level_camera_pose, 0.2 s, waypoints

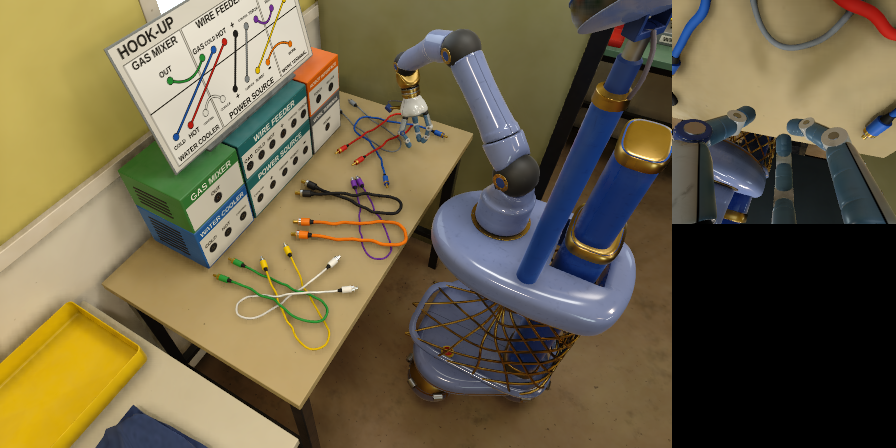R 238 1045 1245, 22 91 -36, 85 0 52, 29, tips 0 -43 146, 10 6 147, -11 6 147. Base. Camera 1911, -3 76 64, 100 4 0
R560761561522591464585500552029t500500500i500500500m500500500 B500500500

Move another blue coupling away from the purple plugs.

R546760544512588455596501528030t500499500m499500500
